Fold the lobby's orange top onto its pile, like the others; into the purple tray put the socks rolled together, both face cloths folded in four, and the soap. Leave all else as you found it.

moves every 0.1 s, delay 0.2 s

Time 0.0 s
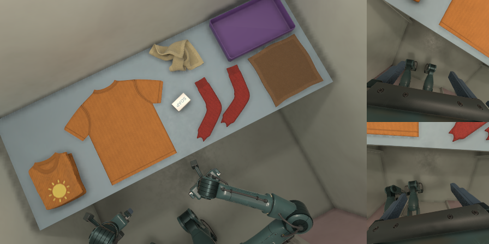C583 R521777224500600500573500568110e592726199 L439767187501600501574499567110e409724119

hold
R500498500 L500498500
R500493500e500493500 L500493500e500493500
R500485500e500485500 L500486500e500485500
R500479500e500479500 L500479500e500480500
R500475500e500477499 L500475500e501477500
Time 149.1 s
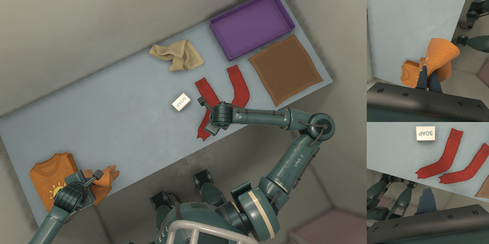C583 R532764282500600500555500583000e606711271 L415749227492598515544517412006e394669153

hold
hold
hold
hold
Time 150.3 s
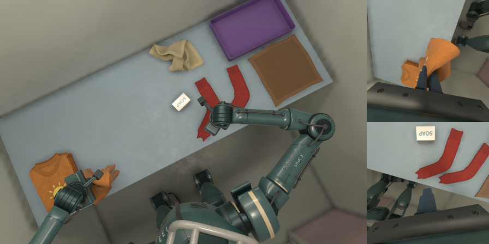C583 R532764282500600500555500583000e606711271 L415749227492598515544517412006e394669153

hold
hold
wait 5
B498496500
B496488500
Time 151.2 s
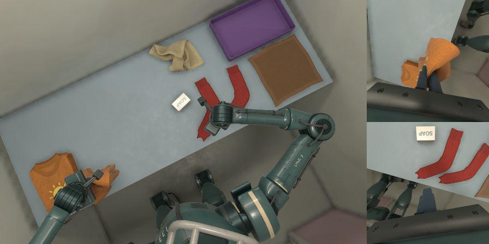C583 R532764282500600500555500583000e606711271 L415749227492598515544517412006e394669153

B494480499
B492474499
B491470499
B490469499
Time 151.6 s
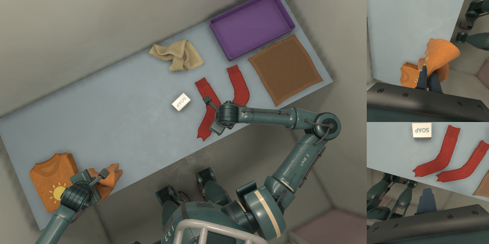C583 R540764283500600500555500583000e614711272 L423749228492599515544517412006e401669154

B490470499
B492473499
B494478500
B496486500
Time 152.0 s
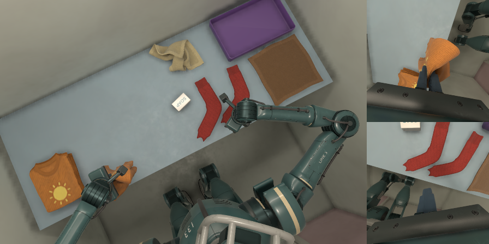C583 R554764285499600500556500583000e627711274 L437748230492598515544517412006e415669157

hold
hold
hold
hold
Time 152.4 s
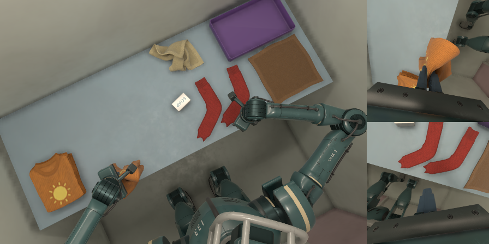C583 R557764285499600500556500583000e631711275 L440749231492598515544517412006e418669157

hold
hold
hold
hold
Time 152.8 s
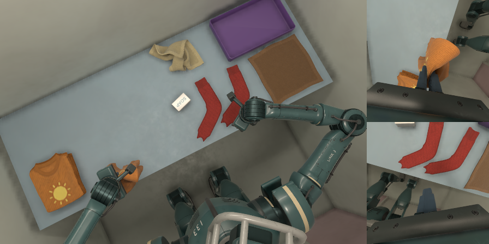C583 R557764285500600500556500583000e631711275 L440749231492598515544517412006e418669157

hold
hold
hold
hold
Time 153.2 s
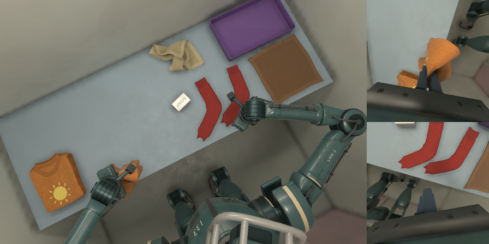C583 R557764285500600500556500583000e631711275 L440749231492598515544517412006e418669157

hold
hold
hold
hold
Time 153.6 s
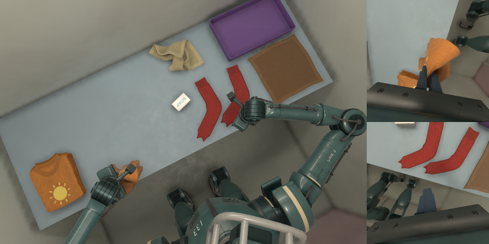C583 R557764285500600500556500583000e631711275 L440749231492598515544517412006e418669157

hold
hold
hold
hold
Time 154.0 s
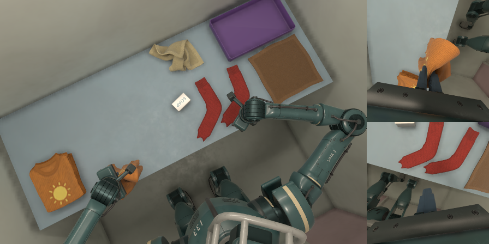C583 R557764285500600500556500583000e631711275 L440749231492598515544517412006e418669157

hold
hold
hold
hold
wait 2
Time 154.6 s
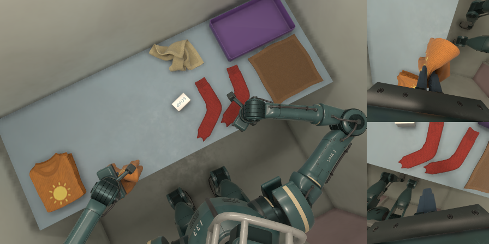C583 R557764285500600500556500583000e631711275 L440749231492598515544517412006e418669157

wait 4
R499490499501501502500 L504498493499500499500
R498477498503503503500 L508495485497500498500
R496465496505505505500 L513493476496500498500
R495458495505505507500 L516492471495500498500
R495455495505505507500 L517491469494499497500
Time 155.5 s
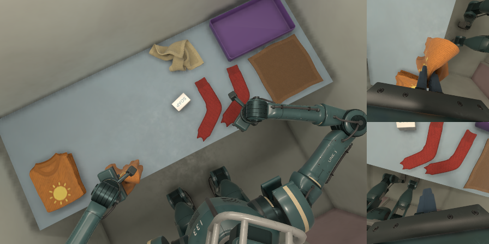C583 R556757285496600503558500581000e632709274 L443747227494599513544514411006e419669153

R495455496506506507500 L517491469494499497500
R494459496505506506500 L515492471495500497500e499509481
R495463497504505505500 L513492474495500497500e498510484
R496471498504503504500 L510494481496500498500
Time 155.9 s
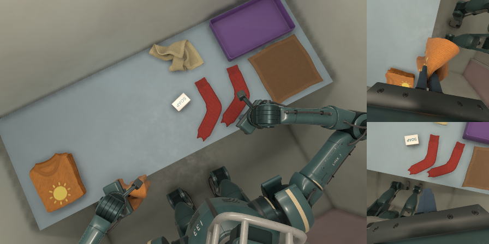C583 R554738283486598512565499576000e633704272 L450744213497600505545506411006e419672144

R498480498503502503500 L508496487497500499500
R499490499501501502500 L505498493498500499500
R500497500500501501500
hold
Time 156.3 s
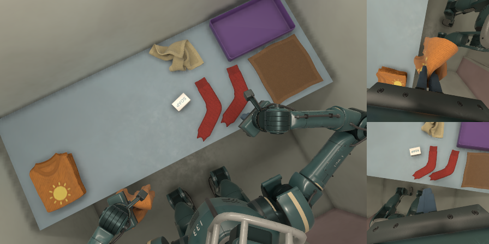C583 R553727282482597518568499573000e632701272 L454741206499600500545501411006e419673140

hold
R500500500
hold
hold
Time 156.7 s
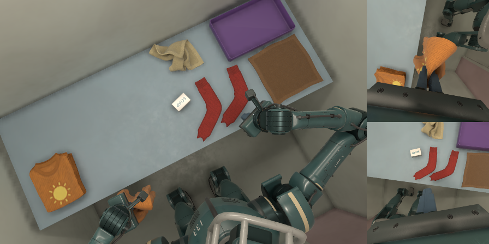C583 R553726282481597518569500573000e632701272 L454741206500600500545500411006e419673140

hold
hold
hold
R500503500e501500499 L500503500e499505499
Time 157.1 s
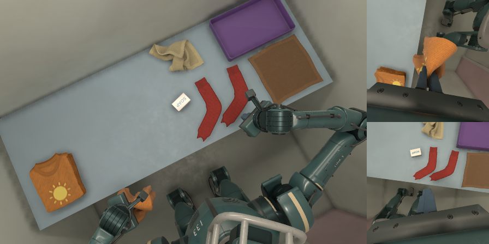C583 R553726282481597518569500573000e632701272 L454741206500600500545500411006e419673141

R500509500e501506499 L500508500e499510499
R500514500e500513499 L500514500e500515499
R500519500e500519500 L500519500e500519499
R500523500e500522500 L500523500e500522500
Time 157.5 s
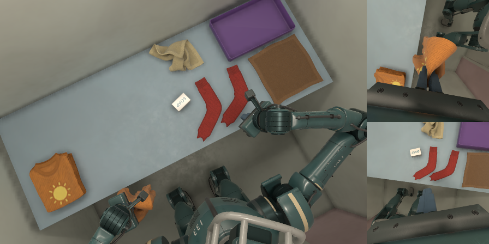C583 R553729282481597518569500573000e632704272 L454744206500600500545500411006e419677140

R500527500e501524500 L500527500e499523501
R500526500e501524500 L500526500e499522501
R500523500e500522500 L500522500e500521500
R500522500e500522500 L500522500e500521500
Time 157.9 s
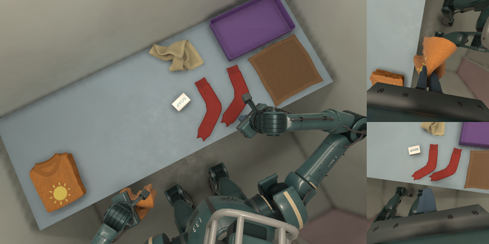C583 R553740282481597518569500573000e633714272 L454755206500600500545500411006e419687141

R500522500e500522500 L500522500e500522500
R500522500e500522500 L500522500e500522500
R500521500e500522500 L500521500e500522499
R500521500e500522500 L500521500e500522499
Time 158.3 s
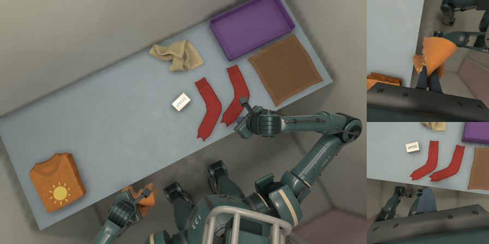C583 R553749282481597518569500573000e633724272 L454765206500600500545500411006e419696141

R500521500e500522500 L500520500e500522499
R500522500e500522500 L500521500e500522500
R500523500e500522500 L500522500e500522500
R500522500e500522500 L500522500e500522500
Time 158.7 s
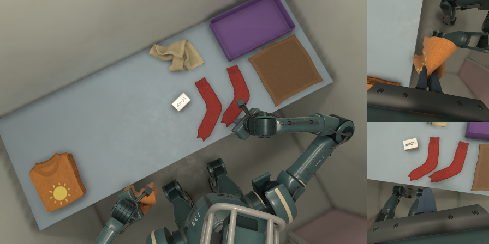C583 R553759282481597518569500573000e632733272 L454774206500600500545500411006e419706141

R500521500e500522500 L500521500e500522500
R500522500e500522500 L500522500e500522500
R500521500e500522500 L500521500e500522499
R500517500e499520501 L500517500e501521498
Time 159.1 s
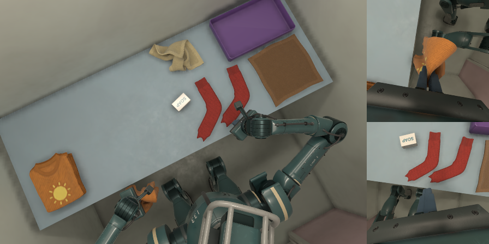C583 R553769282481597518569500573000e632743272 L454783206500600500545500411006e419716141

R500511500e499514501 L500510500e501516498
R500505500e501507500 L500505500
hold
hold
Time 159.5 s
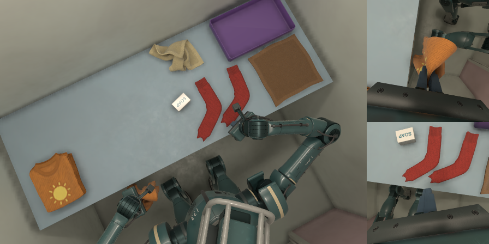C583 R553775282481597518569500573000e632749272 L454790206500600500545500411006e419722140

hold
hold
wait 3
B502500500
B512500500
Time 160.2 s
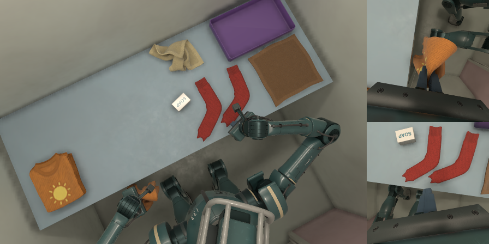C583 R553775282481597518569500573000e632749272 L454790206500600500545500411006e419722140

L500500500 B527499501
B541499501
B550498501
B553498501
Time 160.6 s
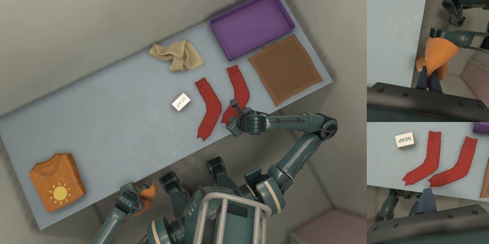C583 R548775291481597518569500573000e628749281 L450790214500600500545500411006e415722149

B549498501
B538499501
B522499500
hold
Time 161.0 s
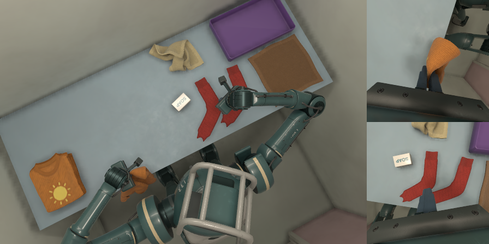C583 R539775311481597517568500573000e619749301 L441790234500600500545500411006e406722168

hold
hold
hold
hold
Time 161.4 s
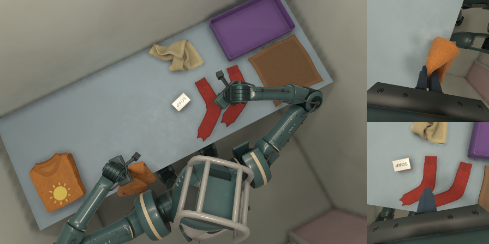C583 R539775311481597518568500573000e618749302 L440790235500600500545500411006e406722170

hold
hold
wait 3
L499503505499500499500
L498506511498500499500
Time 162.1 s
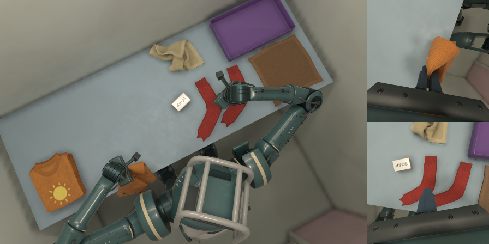C583 R539775312481597518568500573000e618749302 L440790235500600500545500411006e406722170

L496509517497500499500
L495511522496500498500
L495512524496500498500
L495512523496500498500
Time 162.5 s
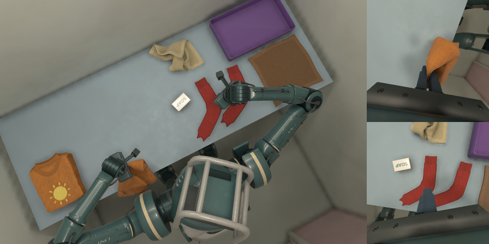C583 R539775312481597518568500573000e618749302 L439793240502600496545496411006e406717180

L495512523496500498500
L495512523496500498500
L495511523495500497500e499504532
L495511524495500497500e495511531
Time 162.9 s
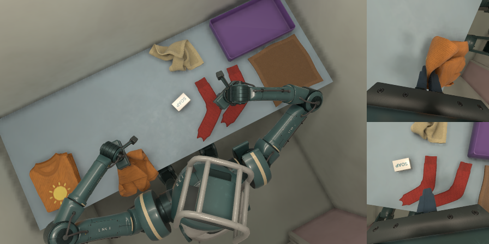C583 R539775312481597518568500573000e618749302 L437798251505599489545488411006e407715195

L494511523495500497500e493516531
L494511523494500497500e493518529
L494510523494500497500e496519530
L495510523494500497500e500515529
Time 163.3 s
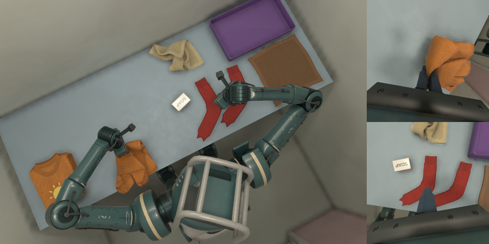C583 R539775312481597518568500573000e618749302 L435803261509598481544479413006e405721208

L496509521495500497500e503511527
L496508519495500498500
L496506515496500498500
L497504511
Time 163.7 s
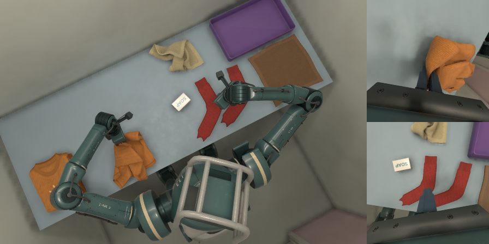C583 R539775312481597518568500573000e618749302 L433807270514595473543469415006e406726221

L499502505499500499500
hold
hold
hold
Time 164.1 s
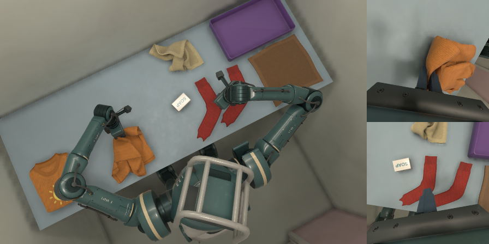C583 R539775312481597518568500573000e618749302 L432809274516594469542466416006e407728224

hold
L499500501501500501534
L498499502502500502500
L497498504504500502500
L496497507505500503500
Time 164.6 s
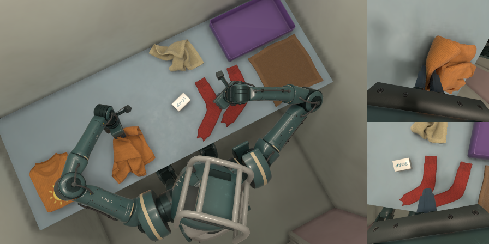C583 R539775312481597518568500573000e618749302 L432809275514595471542468415019e407727224

L494495511507500504500
L493492513509500505500
L492484512510500505500e497495488
L492475509509500504500e493499484
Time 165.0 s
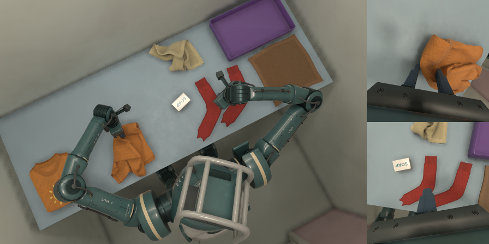C583 R539775312481597518568500573000e618749302 L429806279509598481544479413040e407725222

L491467501508500504500e494496478
L491463491506500503500e496491471
L491464478505500502500e495491463
L490469467504500502500e492495454
